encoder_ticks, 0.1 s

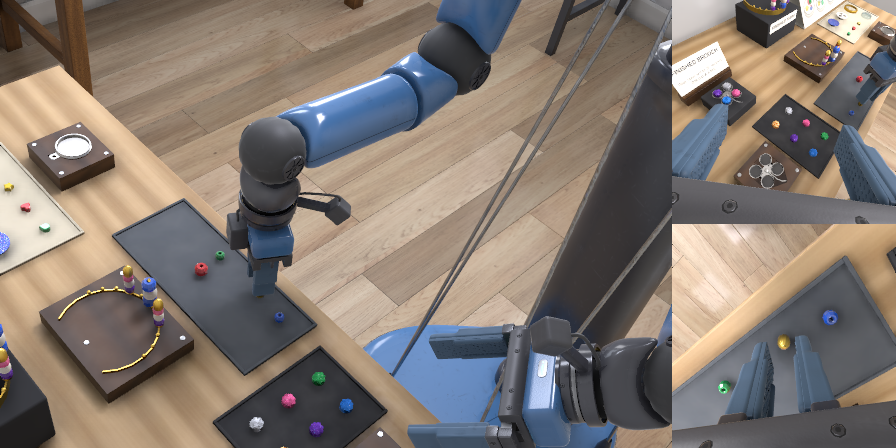R joints -12 10 87 0 -97 28, 491 -131 38, 0 0 -100, 29 96 0, 22. L joints 22 -6 120 53 -87 121, 492 190 222, 57 -63 -53, -74 -67 0, 94. Torso joints 747. Base. Camera 858 444 861, -44 -54 -72, -84 53 12
1915,2164,3037,2047,941,2372,22,2299,1985,3409,2652,1059,3427,94,747,0,0,2048

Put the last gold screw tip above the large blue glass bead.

1915,2164,3039,2046,940,2133,22,2299,1985,3409,2652,1059,3427,94,747,0,0,2048
